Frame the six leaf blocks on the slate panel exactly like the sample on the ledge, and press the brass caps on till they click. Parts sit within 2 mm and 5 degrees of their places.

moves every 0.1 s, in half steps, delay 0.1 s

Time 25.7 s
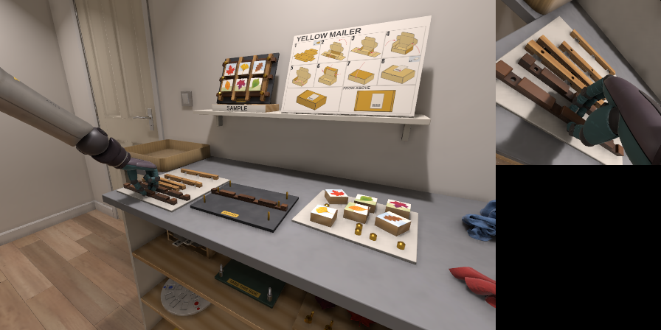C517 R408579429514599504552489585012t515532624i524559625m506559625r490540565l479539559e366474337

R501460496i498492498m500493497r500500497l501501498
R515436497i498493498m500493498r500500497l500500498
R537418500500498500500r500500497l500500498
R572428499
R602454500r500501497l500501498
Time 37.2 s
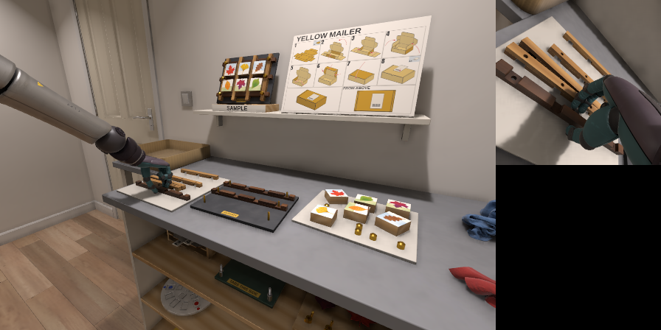C517 R417579435514599504551489586027t515526624i524568625m507568625r490541565l479539560e371477342

R500500498
Rt500505500i500496500m500496500
Rt500505500i500496500m500496500
Rt500505500i500496500m500496500
Rt500504500i500496500m500496500
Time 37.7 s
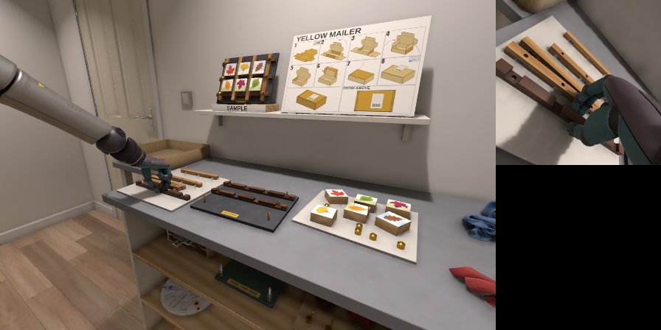C517 R417579435514599503551490586015t515532625i524562625m507562625r490541565l479539560e371478343

Rt500500499i500496500m500501500
Rt500504499i500499500m500499500
Rt501510497i499498499m499496498r500500498l500500498
Rt502516495i499495498m499493497r500500497
R500494498r500500497l501500497
R500474498i499493498r500500497
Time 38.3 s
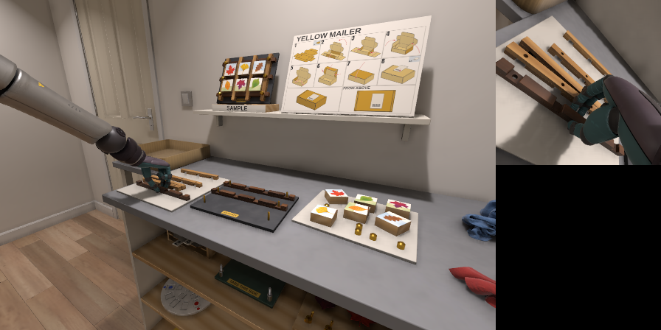C517 R417579435514599504551490586012t515534624i523561625m506561625r490541564l479539558e371478343

R503450497t501513496r500500497l501501498
R519426486r500500497l500500498
R540418474r500500497l500500498
R571438458500498500500
R594466447r500501497l500501498
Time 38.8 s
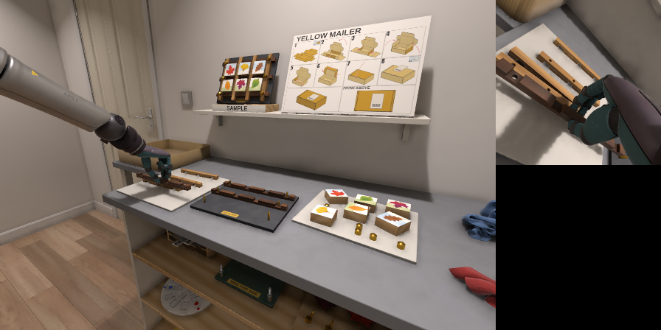C517 R420568434514599504551490586011t515534624i524561625m506561625r490541559l479540554e374474335

R609488440
R612494436500498500500
R613494435r499501499l500501499
R613494435
R613496435502498500500
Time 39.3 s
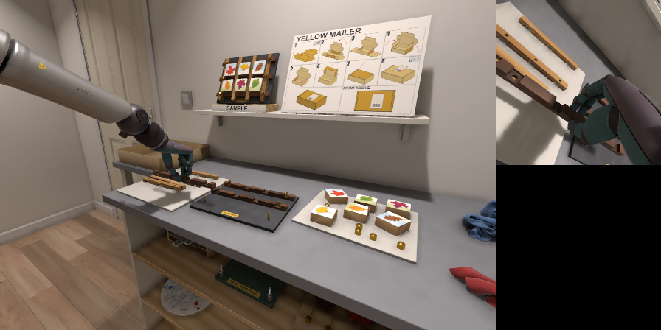C517 R443564421514599503549490586011t515534624i524561625m506561625r490542557l478541552e386473326

R614496437
R615496435500498500500
R613494435e573522455
R611498434500498500500e573526455
R605502439e571530458
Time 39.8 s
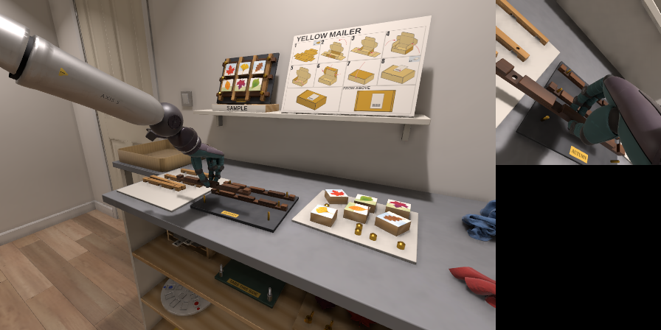C517 R469563408514599504548490587011t515534624i524561625m506561625r490542556l478541552e401476317

R577520455e557528474
R545536473e541524489
R517532489
R505516495
hold
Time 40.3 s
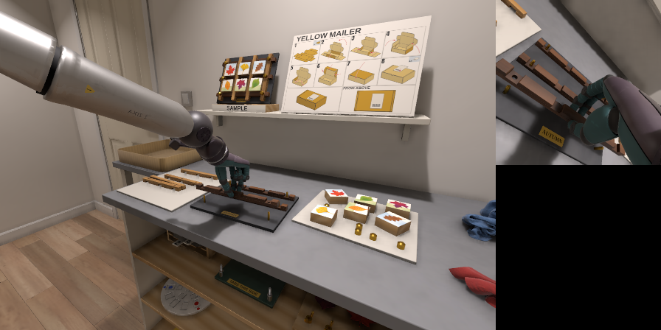C517 R484568399513599504547490587011t515534624i524561625m506561625r490542556l478541552e413482311

hold
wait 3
R498498500
R496498499t500513496i499493497r500501499l500501499
hold
R498498500
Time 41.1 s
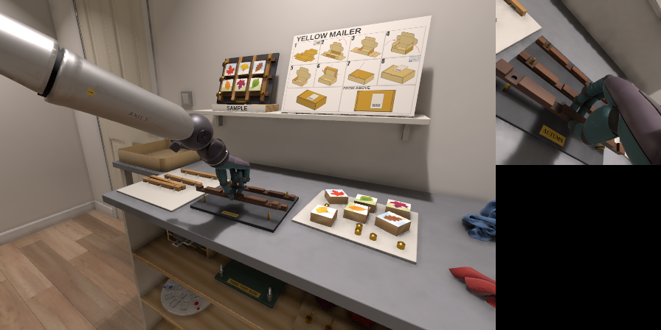C517 R484568399514599504548490587011t514534624i524560625m506561625r490543556l478542551e413482311

hold
hold
hold
R496506499496504499500
R496514499495508497500
R496518499495508497500
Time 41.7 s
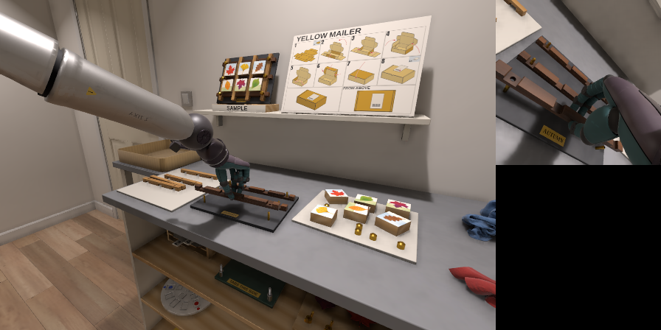C517 R484569399514599503548490587011t514534624i524560625m506561625r490543555l478542551e413482312

R496518499497506497500
R498516498
R498514498
hold
R498504498
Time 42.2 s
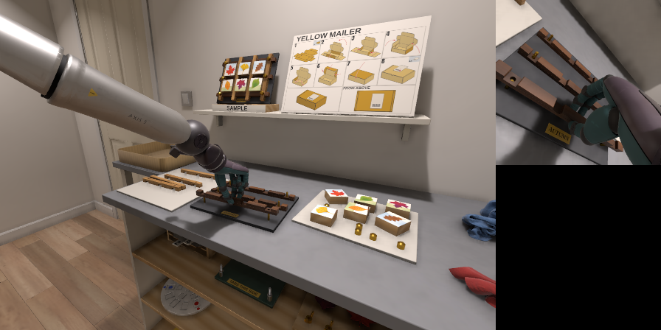C517 R484573399515599500551492585011t514534624i524560625m506561625r490543555l478542551e411482316

hold
hold
hold
R500510500t503513496
R500520500
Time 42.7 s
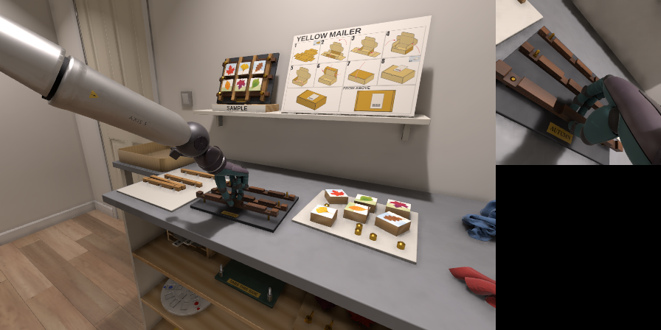C517 R484573399515599500551492585011t514534624i524560625m506561625r490543555l478542551e412482316

R498526500
R498522498
hold
hold
hold
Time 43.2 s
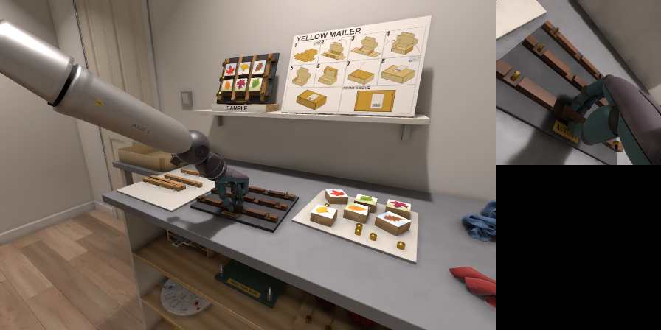C517 R484578399515599500551492585011t514534624i524560625m506561625r490543555l478542551e413483317

Rt501510497i499495498m500495498
Rt500503499i500498499m500498499
Rt500499500i500501500m500501500
Rt500497500i500503500m500503500
Rt500496500i500504500m500504500
hold
Rt501497500i500501500r500499502l500499501
hold
R500496500l500500501
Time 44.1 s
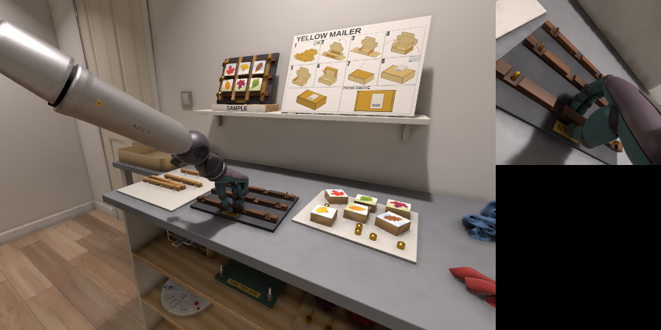C517 R484578399515599500551492585021t514529624i524564624m506565625r490542556l478542551e413483318

R500478500r500500501l501500501
R495456503r500500502l501499502
R482438517500500502500i500501501r500500504l500499503
R463436537499500504500r500499504l501498505
R443454563499500506500r500500504
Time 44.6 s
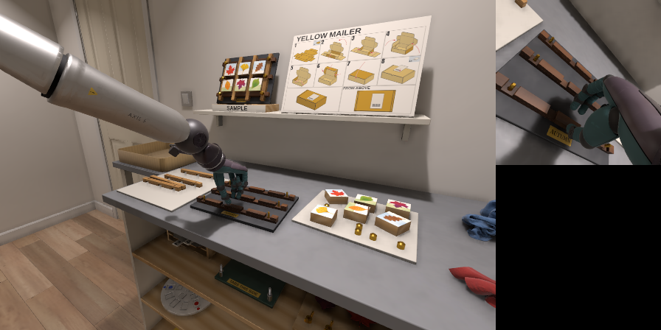C517 R482570400515599500552492585022t515528624i524565625m506565625r490542560l478541555e411481317

R429476581501500506500i500501500r500500502l501500502
R421494589501500506500r500500502l500500502
R421500591501500506500r500500502
R421500591500500508500
R419500591500500508500r500499501
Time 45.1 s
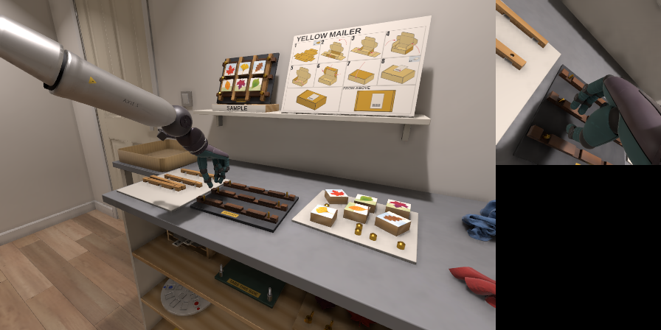C517 R466567419510600500552495585023t515528624i524566625m506565625r490541565l478539559e403480327

R421500591501500506500r500499501l501500501
R419500591501500506500
R421500591501500506500
R421500591501500506500
R421504589501500506500
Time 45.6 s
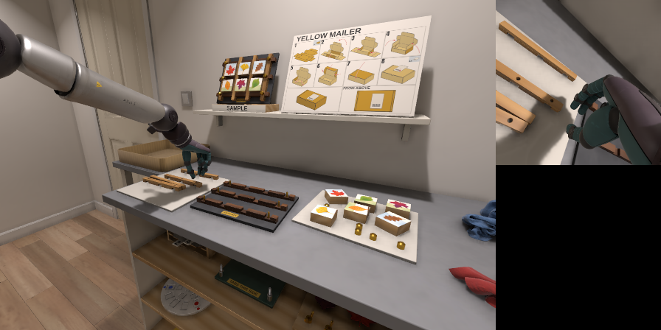C517 R448567440504600500552498585023t515528624i524566625m506565625r490540566l479539560e397483340

R427512582501500506500
R447528556
R471540529
R490532508502500502500
R498516500
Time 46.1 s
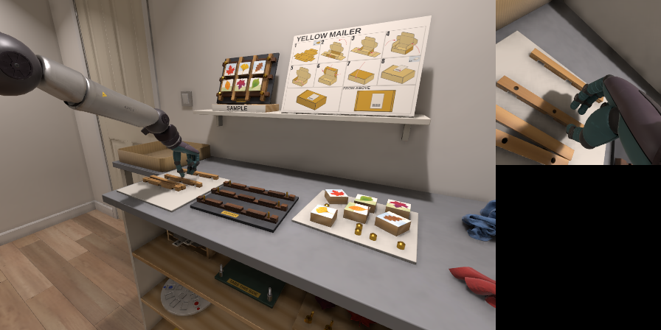C517 R435572454501600500552500585023t515528624i524566625m506565625r490540566l479539560e393488352

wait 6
R501498496
hold
hold
hold
R502508498t500497500i500502500m500503500
R502518500
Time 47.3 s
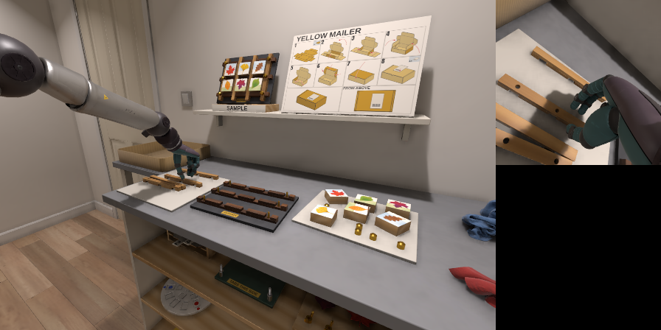C517 R435574454500600500552500585023t515528624i524566625m506565625r490540566l479539560e394489352

R502528500t500498500
R500526498
R500518498
hold
hold
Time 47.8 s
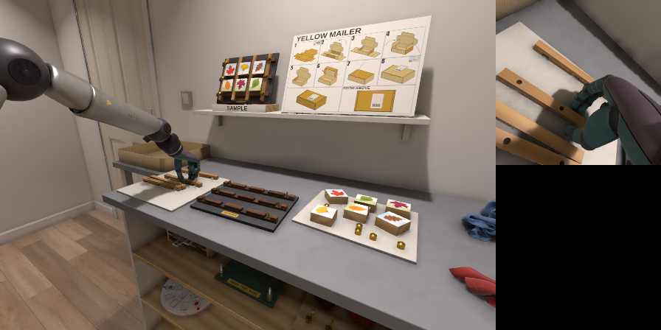C517 R436579455500600500552500585028t515525624i524568625m506568625r490540566l479539560e394491354

hold
Rt500505500i500495500m500496500
hold
Rt500505500i500495500m500496500
Rt500504500i500495500m500496500
Rt500503500i500495500m500496500
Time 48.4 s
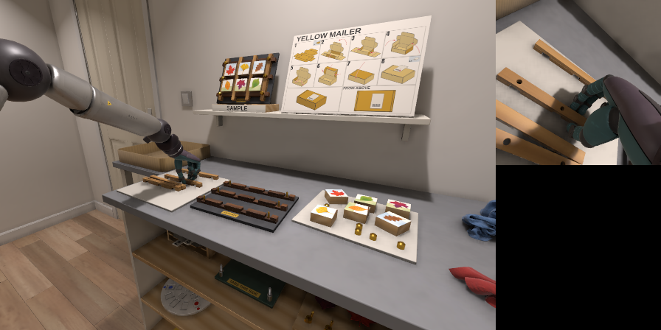C517 R436579455500600500552500585019t515530624i524563625m506564625r490540566l479539560e394491354

Rt500504500i500495500m500496500
Rt500499500i500500499m500495500
R501498496i500501499m500495500
Rt501505499i499496499m500499499
Rt501512497i499493499m500499498r500500498l500500498
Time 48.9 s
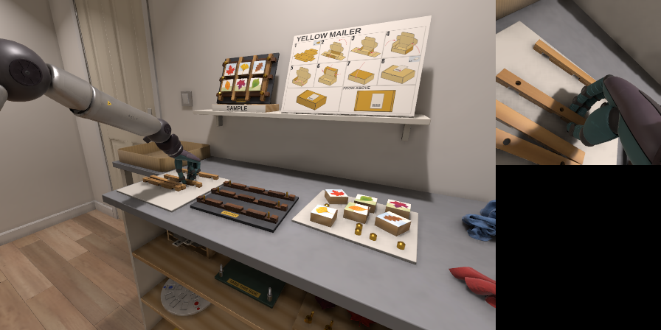C517 R436579455500600500552500585014t515530625i524560625m506559626r490540566l479539560e394491354

Rt501517495i499492498m500496497r500500497
Ri499492498r500500497l501500497
R500494498m500494498r500500497
R500474498i498491497r500500497l501501498
R500448498500502500500t502514496r500500497l500500498
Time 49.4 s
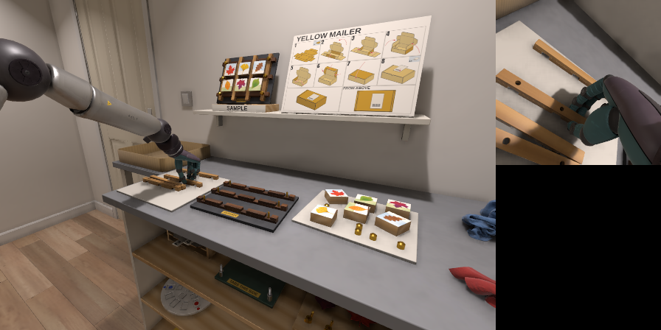C517 R436579455500600500552500585011t515533624i524559626m507560625r490540562l479539557e394491354

R504422491500508500500r500500497l500500498
R510412484500516500500
R520434476500528500500i498492497r500501497l500501498
R527466469500538500500
R530490466500544500500
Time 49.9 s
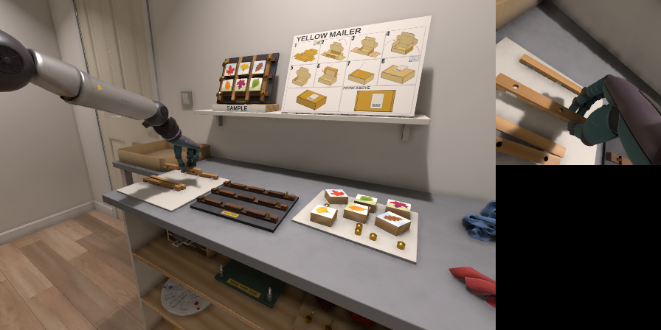C517 R437564453500600500560500580011t514533624i524558626m507560625r490540558l479540554e391486350

R530496464500544500500r500501499l500501498
R530496464500544500500
R531496462500546500500
R530498464500546500500r499501499
R530498464500546500500e487504512
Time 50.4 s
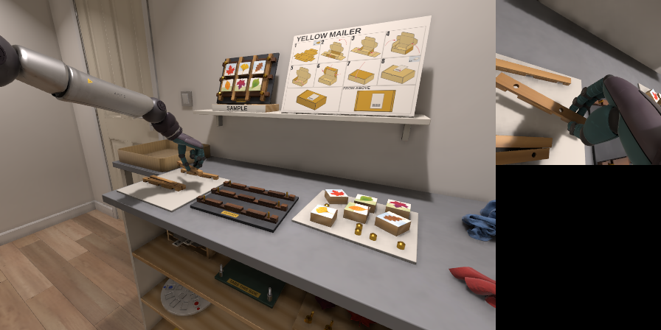C517 R444563445500600500584500555011t514533624i524558626m507559625r490542556l478541551e384485352

R532498464500544500500e491506512
R533498462502544500500e493508513
R531498462500544500500e492512517
R531498462500546500500e494514517
R530496464500546500500
